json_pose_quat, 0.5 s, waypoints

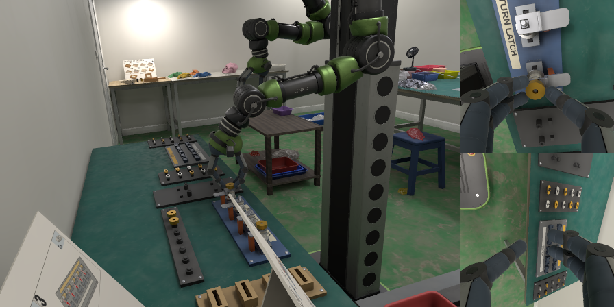R 224 -198 249, 47 7 -88, 87 12 48, 26, tips 0 -22 145, 12 21 147, -12 21 147. L 434 161 70, -2 1 -100, 96 -26 -2, 20, tips 0 18 145, 12 -19 146, -12 -18 147. Base. Camera 707 1006 450, -30 -90 -31, -94 33 -6
{"right": {"position": [0.224, -0.198, 0.249], "rotation": [0.162, 0.637, 0.730, 0.186], "gripper": 0.026, "thumb": [0.000, -0.022, 0.145], "index": [0.012, 0.021, 0.147], "middle": [-0.012, 0.021, 0.147]}, "left": {"position": [0.434, 0.161, 0.070], "rotation": [0.008, -0.795, -0.607, 0.006], "gripper": 0.020, "thumb": [0.000, 0.018, 0.145], "index": [0.012, -0.019, 0.146], "middle": [-0.012, -0.018, 0.147]}, "base": [0.000, 0.000, 0.000]}

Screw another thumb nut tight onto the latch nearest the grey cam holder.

{"right": {"index": [0.012, 0.020, 0.147]}, "left": {"position": [0.434, 0.162, 0.071], "rotation": [0.009, -0.817, -0.577, 0.006], "gripper": 0.002, "thumb": [0.000, 0.013, 0.144], "index": [0.012, -0.015, 0.145], "middle": [-0.012, -0.013, 0.145]}}
